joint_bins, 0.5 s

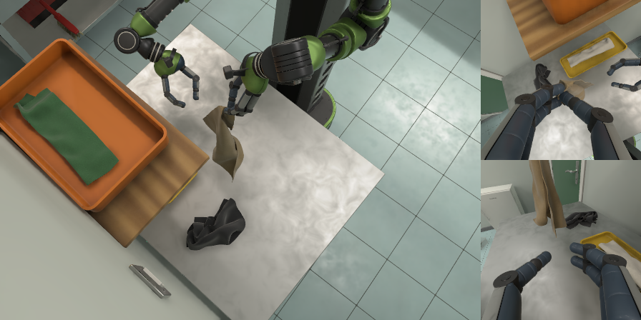R joints 8 1 74 60 -114 -11, 435 -59 988, 28 86 -42, 95 -31 0, 28, tips 0 -23 145, 12 22 146, -12 22 147. L joints -3 -11 139 41 -111 68, 434 123 1194, 58 -10 -81, -49 -84 -24, 0, tips 0 6 145, 12 -3 147, -12 -4 147. Torso joints 842. Base. Camera 729 413 2141, -21 -19 -96, -66 75 0

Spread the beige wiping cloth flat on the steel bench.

128 128 128 128 128 128 58 128 128 128 128 128 128 128 128 128 121 120 130 102 128 73 0 128 128 128 128 128 128 128 128 128 128 128 128 128
